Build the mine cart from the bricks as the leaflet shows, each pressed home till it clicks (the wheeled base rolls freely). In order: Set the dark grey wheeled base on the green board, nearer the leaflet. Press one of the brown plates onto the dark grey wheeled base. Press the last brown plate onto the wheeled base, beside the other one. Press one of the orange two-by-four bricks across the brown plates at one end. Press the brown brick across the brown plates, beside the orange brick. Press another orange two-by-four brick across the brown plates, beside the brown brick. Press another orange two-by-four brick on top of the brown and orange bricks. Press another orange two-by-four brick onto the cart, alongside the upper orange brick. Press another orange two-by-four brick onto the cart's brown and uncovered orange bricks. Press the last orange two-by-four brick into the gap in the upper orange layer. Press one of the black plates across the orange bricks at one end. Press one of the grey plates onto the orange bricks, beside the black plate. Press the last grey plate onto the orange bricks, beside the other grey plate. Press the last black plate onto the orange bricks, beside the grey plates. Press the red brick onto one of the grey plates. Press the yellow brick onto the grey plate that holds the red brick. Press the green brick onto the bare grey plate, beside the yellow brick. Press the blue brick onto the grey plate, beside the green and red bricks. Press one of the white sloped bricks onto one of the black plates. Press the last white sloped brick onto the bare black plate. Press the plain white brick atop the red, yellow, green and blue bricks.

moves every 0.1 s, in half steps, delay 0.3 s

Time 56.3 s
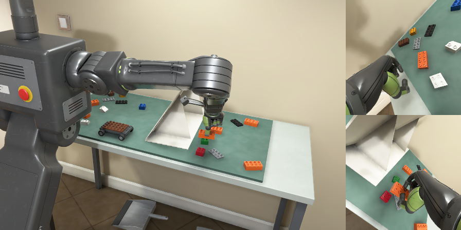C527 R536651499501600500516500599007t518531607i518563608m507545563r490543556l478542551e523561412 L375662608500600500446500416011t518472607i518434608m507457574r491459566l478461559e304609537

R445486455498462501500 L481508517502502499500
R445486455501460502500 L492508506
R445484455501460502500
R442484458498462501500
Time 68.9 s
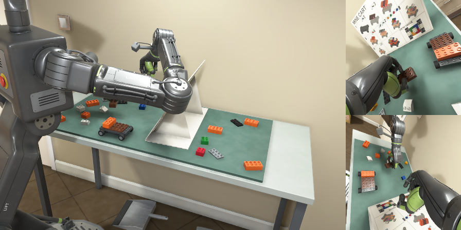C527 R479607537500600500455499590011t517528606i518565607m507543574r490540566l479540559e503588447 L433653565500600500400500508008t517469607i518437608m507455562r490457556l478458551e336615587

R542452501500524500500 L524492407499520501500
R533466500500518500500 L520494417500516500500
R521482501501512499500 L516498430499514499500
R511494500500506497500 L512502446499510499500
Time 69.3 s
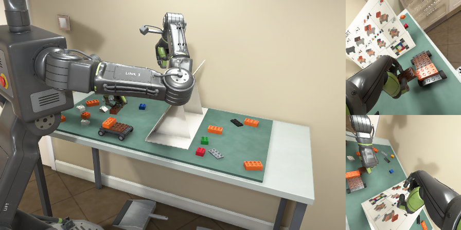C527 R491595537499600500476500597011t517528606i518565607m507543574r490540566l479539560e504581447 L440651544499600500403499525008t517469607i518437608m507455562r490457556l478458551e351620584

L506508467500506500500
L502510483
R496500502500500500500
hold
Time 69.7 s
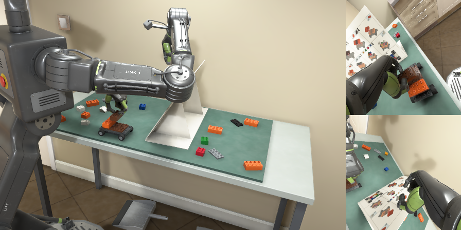C527 R495593537500600500482500598011t517528606i518565607m507543574r490540566l479539560e504580447 L443651532500600500405500532008t517469607i518437608m507455562r490457556l478458551e358623581

R496498499
hold
hold
hold
L496500502
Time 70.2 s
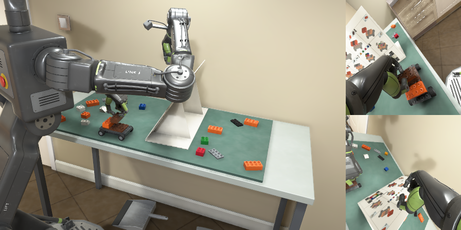C527 R495593537500600500482500598011t517528606i518565607m507543574r490540566l479539560e504580447 L443652531500600500405500533008t517469607i518437608m507455562r490457556l478458551e359624580

R494498500
hold
hold
hold
hold
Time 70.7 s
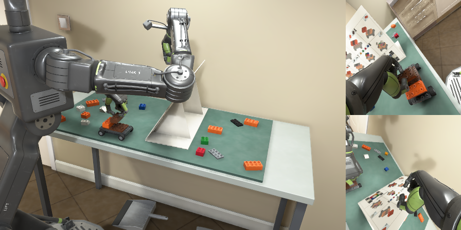C527 R494593537500600500482500598011t517528606i518565607m507543574r490540566l479539560e504580447 L443653531500600500405500533008t517469607i518437608m507455562r490457556l478458551e359624580

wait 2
R497496500 L494502500501504499500
L490508502500506497500
L490518502499504499500
L492524500500502500500
L493520502
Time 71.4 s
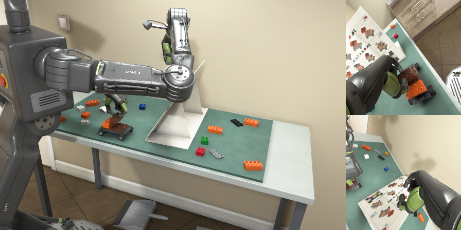C527 R494593537500600500482500598011t517528606i518565607m507543574r490540566l479539560e504580447 L442653531500600500406500534008t517469607i518437608m507455562r490457556l478458551e358624580

R497498500 L494514500
L496510499
L497506500
L497506500
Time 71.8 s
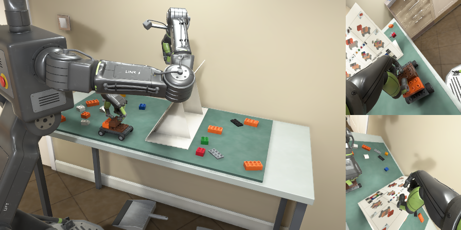C527 R494593537500600500482500598011t517528606i518565607m507543574r490540566l479539560e504580447 L441658532500600500407500536008t517469607i518437608m507455562r490457556l478458551e355625579

L497506500
hold
L497502500t501492497i501508497
hold
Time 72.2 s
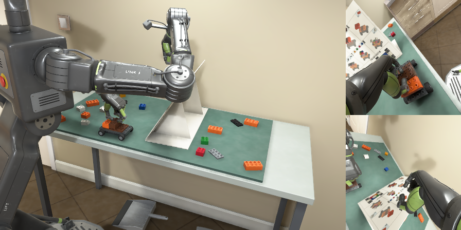C527 R494593537500600500482500598011t517528606i518565607m507543574r490540566l479539560e504580447 L441660531501600500407501536008t517469607i518437608m507455562r490457556l478458551e354626579

hold
L497500500t501496498i501504498
L497498500t500500499i500501500
L497492500t500502500i500498500
L497488500t500503500i500497500
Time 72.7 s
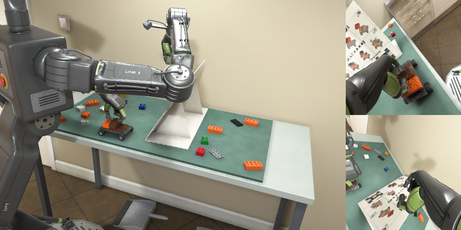C527 R494593537500600500482500598011t517528606i518565607m507543574r490540566l479539560e504580447 L441660532501600500407501536008t517469607i518437608m507455562r490457556l478458551e354626579

L497488500t500502500
Lm500501504r500502502l500501501
Lm500501506r500502506l500501503
Lr500500505l500501503
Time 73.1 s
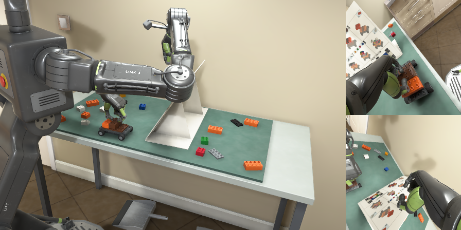C527 R494593537500600500482500598011t517528606i518565607m507543574r490540566l479539560e504580447 L441659532500600500407500536010t517471606i518436608m507455562r490457556l478458551e354625579

L499498499t500495500i500505500m500501509r500501508l501502508
L501498499l501502506
Li500505500
L500500500t500498500i500505500
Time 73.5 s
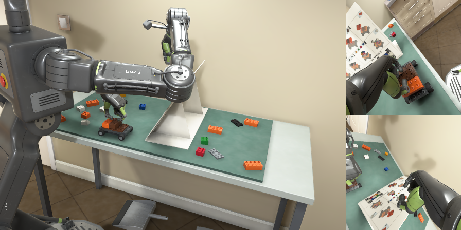C527 R494593537500600500482500598011t517528606i518565607m507543574r490540566l479539560e504580447 L441658532500600500407500536011t517472606i518434608m507456568r490459560l478459553e354625579

L497504500i501505500
L496510499t500499500i501505500
L494516500500500503500t500497500i501505500
L493524502i500504500
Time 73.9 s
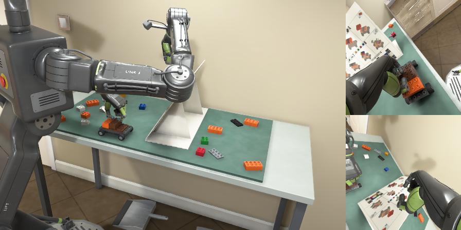C527 R494593537500600500482500598011t517528606i518565607m507543574r490540566l479539560e504580447 L441658532500600500407500536003t517467606i518440608m507457574r490460566l479461559e355625579

L492532500t500497501i500503501
L490536502502500504500i500502502
L490538502t501499502
Lt500501501i499497503m500500499
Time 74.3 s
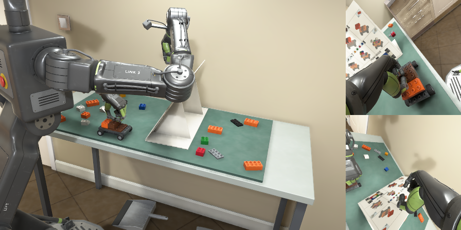C527 R494592537500600500482500598011t517528606i518565607m507543574r490540566l479539560e504580447 L441660532500600500407501536000t517463605i519447606m507457575r490460566l479461559e355626579

Lt500498500i499499502m500500497r500499498l500499498
L492522500t500495499i500502501r500500497l501500497
L494508500501500501500m500500497l501499497
L496500499m500500497r500500497l501499497e497496506
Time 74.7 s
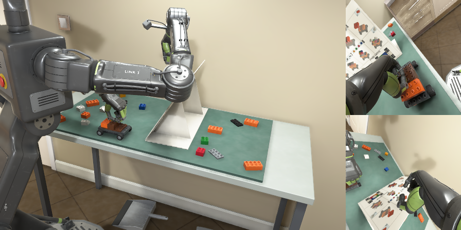C527 R494592537500600500482500598011t517528606i518565607m507543574r490540566l479539560e504580448 L442661532500600500407501535000t518463604i520450603m507457574r490460566l479461559e354626579

L496496499t500495499m500500497r500500497
Lt500494498i500503500m500500497l500500498
L497498500499500499500i501504499m500500497r500499497l500500498
Lt501494498m500500497l500500498
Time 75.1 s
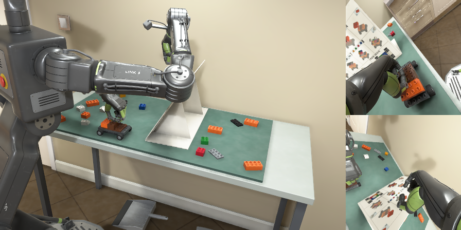C527 R495593538500600500482500598011t517528606i518565607m507543574r490540566l479539560e504580448 L441660532500600500407500536000t518462605i520450604m507456571r490460563l479460556e355626579

Li501505498m500500497r500499497l500499498
Lt501495498m500500497r500499497l500499498
R499500499500502500500 L499498499
R510502495500504500500 L499488501t501499499i500500499m500500501r500500501l500501501
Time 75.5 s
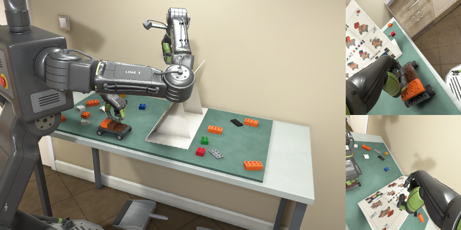C527 R494593537500600500482500598011t517528606i518565607m507543574r490540566l479539560e504580447 L441660532500600499407500535000t518461605i520450606m507456567r490459559l479460553e354625580

R524504489500508500500 L500476508501496499500t500505501i498492501m499500506r500501504l501501504
R543508483500514500500 L505468527501488499500t500511502i498485502m499502508r500501508l501501507
R563514477500522500500 L510468545500480500500i498486502m500501507l501501506
R581518472499526499500e499500466 L513474562500472500500m500500502
